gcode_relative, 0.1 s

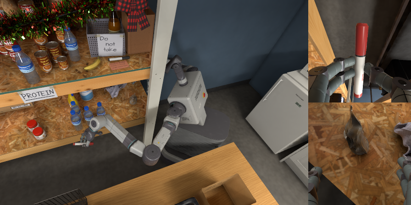R 572 -14 773, 24 51 -83, 96 -3 26, 126, tips 0 -75 146, 12 74 147, -12 74 147. L 673 663 777, 37 38 -85, -71 71 0, 12, tips 0 15 145, 12 -15 146, -12 -14 146. Camera 104 1048 1937, 19 -62 -76, -91 -39 10

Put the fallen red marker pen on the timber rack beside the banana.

T1 G91 G1 X0.6 Y0.3 Z-0.9
T2 G91 G1 X0.5 Y-0.6 Z2.7 A0.0 B0.0 C0.0 S0.2
